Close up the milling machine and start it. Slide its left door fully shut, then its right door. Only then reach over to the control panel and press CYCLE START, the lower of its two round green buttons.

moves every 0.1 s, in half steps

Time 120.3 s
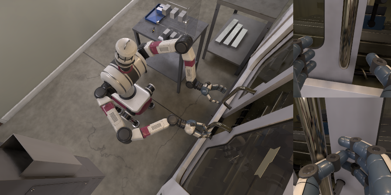C564 R561765308593510464464500407000t500501640i523503646m500512649r477503646e432756306 L599784378584503445445500416086t500550645i523445647m500447647r477447647e535712444

R588500588500492500500e582502560 L469514553i500505500m500503500
R587500586500492500500e580498565 L474514555
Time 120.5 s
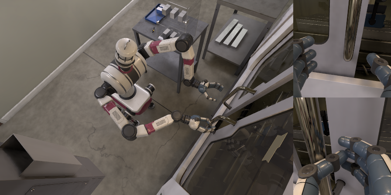C564 R569765317594510468468500405000t500500639i523503646m500512648r477503646e439756311 L595785384584503445445500416085t500551645i523447647m500449647r477449647e535711446

R587500586500490500500e578500570 L478516558
R586500589500490500500t500493503e575500574 L483518556
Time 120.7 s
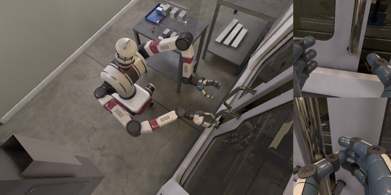C564 R579765327596510473473500404000t500500640i523503646m500511648r477503646e446756317 L592787391584503445445500416085t500552645i523449647m500449647r477450647e536711449

R585502587500492500500e574498581 L489516549
R577502579500492500500e565498581 L495512533
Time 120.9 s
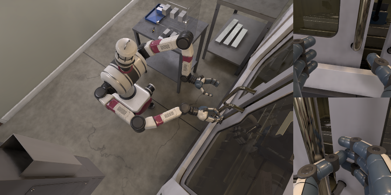C564 R586765336597510477476500403000t500499640i523503646m500511648r477503646e453756324 L590788396583503445445500416085t500552645i523449647m500449647r477450647e537711452

R566502569498494501500e554498577 L500508520
R550500552498496501500m500496499e541500563 L500504509
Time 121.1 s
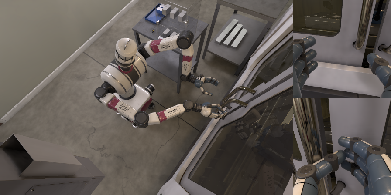C564 R592765342597510479479500402000t500498640i523503646m500510648r477503646e458755331 L590789398584503445445500416085t500552645i523449647m500449647r477450647e537711453

R538500540500498500500
R527500530 L502500499
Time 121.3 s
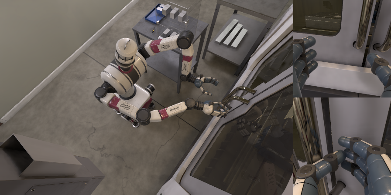C564 R595765345598510480480500402000t500497640i523503646m500510648r477503646e461756336 L590789398584503445445500416085t500552645i523449647m500449647r477450647e537711453

R522500525500500500500
R521500523
